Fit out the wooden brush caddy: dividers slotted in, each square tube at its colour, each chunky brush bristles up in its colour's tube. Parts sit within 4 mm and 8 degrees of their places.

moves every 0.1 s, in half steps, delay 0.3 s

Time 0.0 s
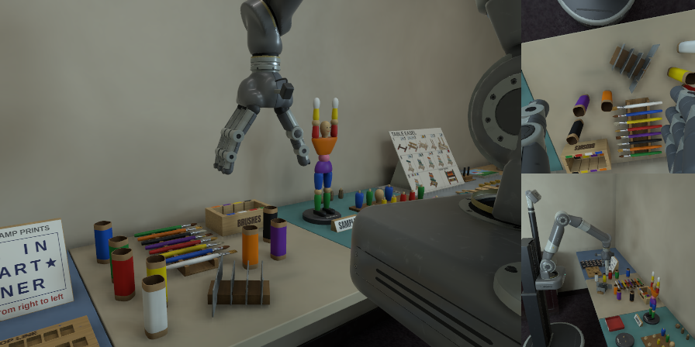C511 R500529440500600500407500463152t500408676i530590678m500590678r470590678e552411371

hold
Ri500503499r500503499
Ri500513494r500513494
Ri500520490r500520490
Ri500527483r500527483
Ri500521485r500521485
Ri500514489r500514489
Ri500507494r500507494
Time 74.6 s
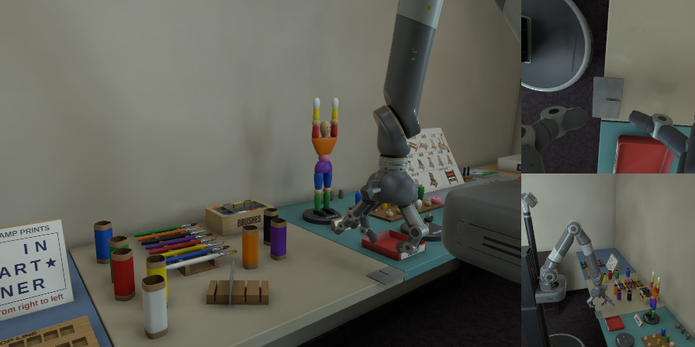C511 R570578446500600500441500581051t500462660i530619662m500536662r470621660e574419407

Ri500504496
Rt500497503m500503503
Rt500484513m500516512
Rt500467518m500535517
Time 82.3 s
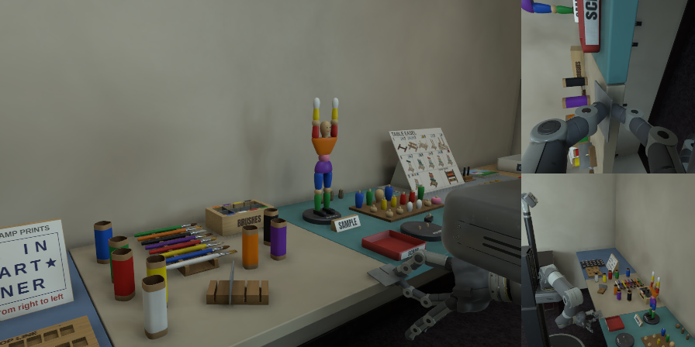C511 R581598444429525565515597479002t500487677i530625657m500512679r470619662e660498444

R500498500i500491507m500492497r500491507
R501494502t500505498i500493505m500495499
R501492502m500496499r500498502
R498490501t500504498i500497502m500497499r500502499
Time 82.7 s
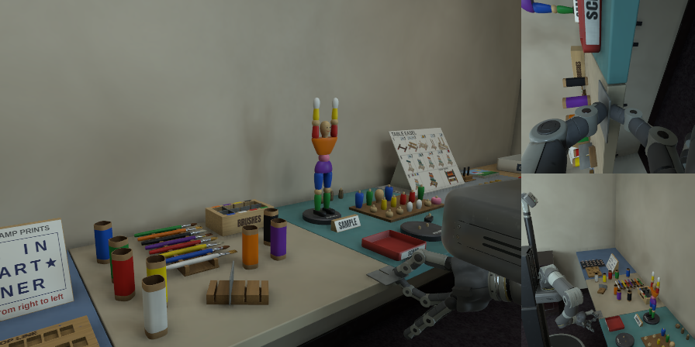C511 R581598445429525565515597479000t500487676i530617664m500509678r470616665e660498444

R497490499r500503497
R497488499t500503499i500499500r500504497
R498492501r500501499
Ri500499500r500498501
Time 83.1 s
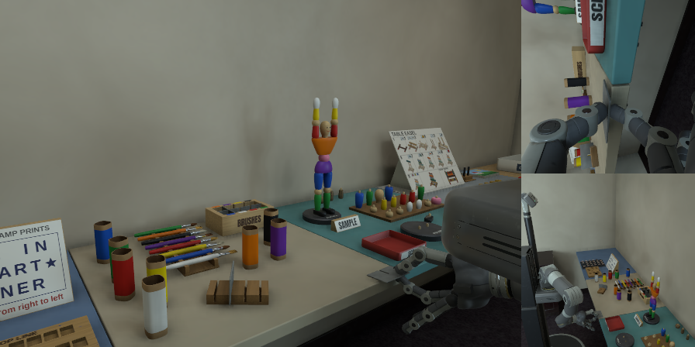C511 R581597445429525565515597479000t500487676i530611668m500510678r470612667e660496444

Rr500499500
Rr500498501
hold
R502488499501498497500t500504498m500494498r500496502
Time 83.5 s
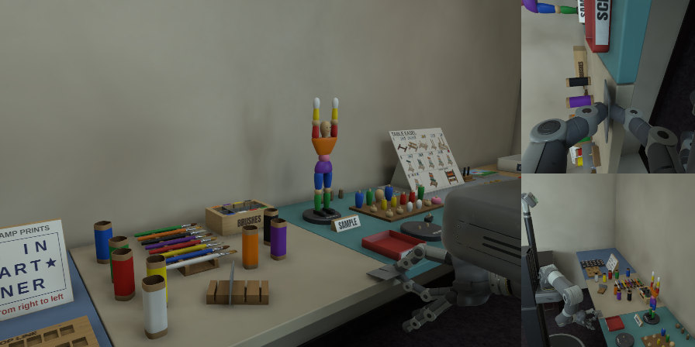C511 R581595445429525565515597479000t500487676i530609668m500510678r470612667e660495444

R504468495504492495500t500505498i500498502r500495503
R506452491507488493500i500496503r500495503
R508442490509486492500i500495503r500495503
R510438489510478489500m500493497r500496503
R509438492515470483500i500497502r500496502
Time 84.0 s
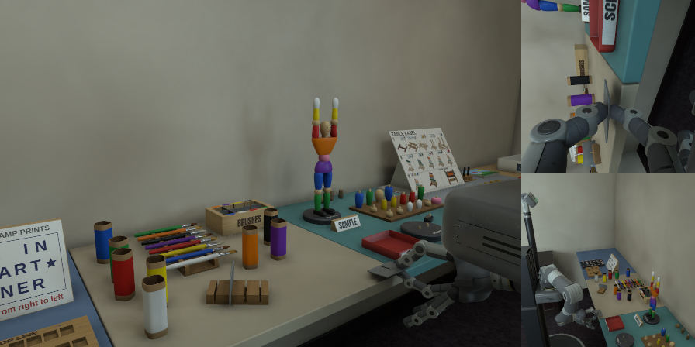C511 R581593444428526565517597480000t500487676i530609668m500510678r470610668e659490444

R508446495519464481500t500506498i500496502m500492497r500495503
R505458497520462480500t500507497i500495503m500491496r500494503
R504468500520462480500t500508497i500495502m500489496r500494503
R504470500520462480500t500507497i500495502m500491496r500495502
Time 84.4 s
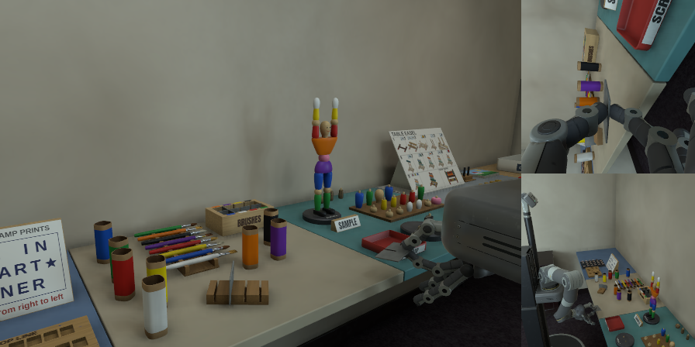C511 R583580442422528556527596490000t500488676i530604672m500510678r470604671e653469442

R504470500520462480500t500504498i500497501m500494498r500498501
R503468501520462480500i500501500r500502499
R502468499519462481500i500503499r500503499
R502470499518462479500t500505498i500503498r500504498
